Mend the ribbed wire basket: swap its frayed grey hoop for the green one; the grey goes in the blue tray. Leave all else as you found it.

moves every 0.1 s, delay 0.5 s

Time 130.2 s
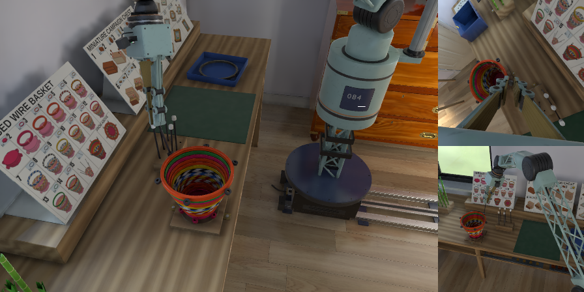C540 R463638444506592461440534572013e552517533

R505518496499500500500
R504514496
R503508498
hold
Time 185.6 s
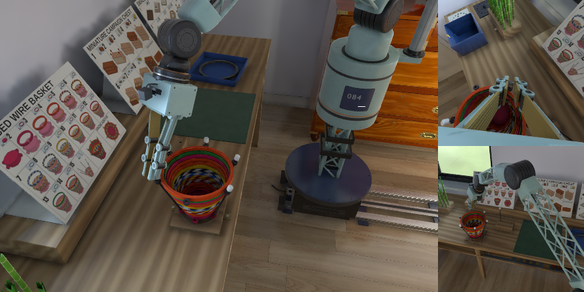C540 R462653411476588459432515572013e561523513

hold
hold
hold
hold
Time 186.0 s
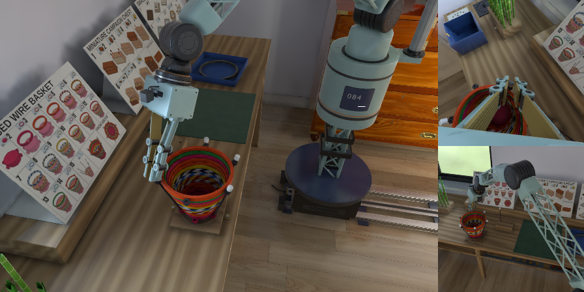C540 R463655411476588459432515572013e561523512

hold
R503489505
R506478512
R506472525499496501500
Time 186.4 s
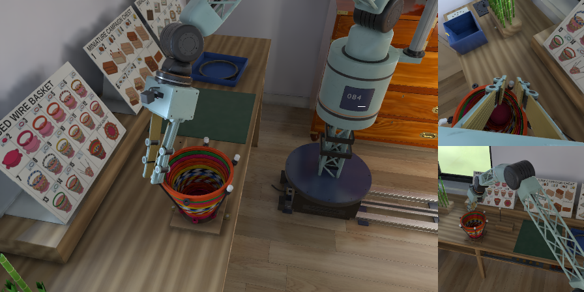C540 R463655411476588459432515571027e561524512

R502477534498492502500
R496488539497489503500
R494496539496487503500
R491503539496486503500
R491503539496486503500
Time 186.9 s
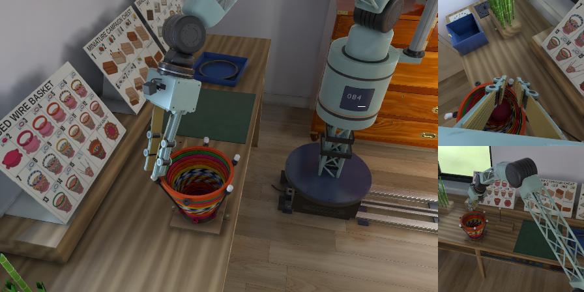C540 R465647418476587457429514569027e564516517

R492501539496486503500
R491503542496485504500
R490503546496483504500
R490503548496483504500
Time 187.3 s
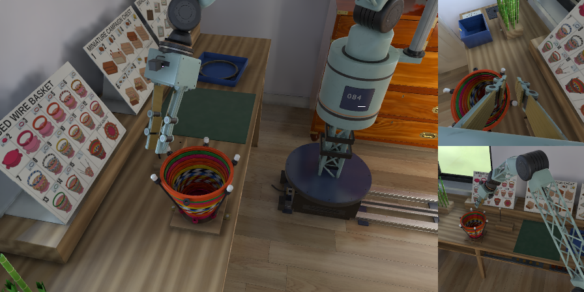C540 R462646432479584449418513556027e562509530

R490504548495483504500
R490503548495482504500
R490503548495482504500
R491506543495483504500
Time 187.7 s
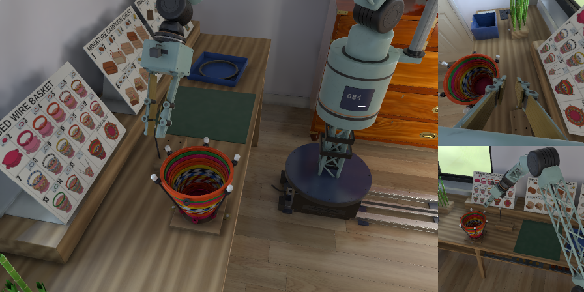C540 R459646450485579441407509537027e555508543

R492510536496485504500
R494515516497490502500
R498515497
R500512490
